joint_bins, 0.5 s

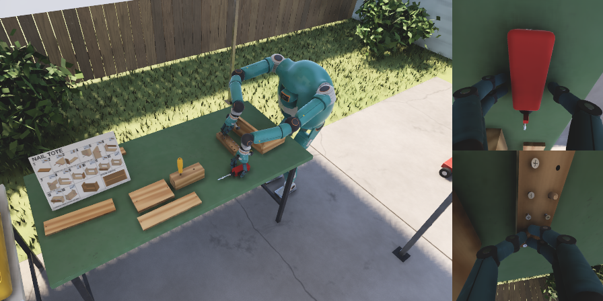R joints 105 31 -81 69 73 -87 56, 609 -65 57, 20 -23 -95, 98 14 17, 0, tips 0 -9 144, 12 9 146, -12 4 145. L joints 91 30 -40 30 54 -79 -78, 721 237 20, 19 0 -98, 2 100 1, 66, tips 0 42 145, 12 -41 146, -12 -41 146. Torso joints 423. Base. Camera 1545 1197 1359, -44 -58 -68, -83 56 5

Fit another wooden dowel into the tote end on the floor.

132 131 131 132 130 122 128 0 128 127 128 128 128 128 128 128 128 127 129 128 130 128 127 129 134 128 128 128 128 128 128 128 128 128 128 128 128 128
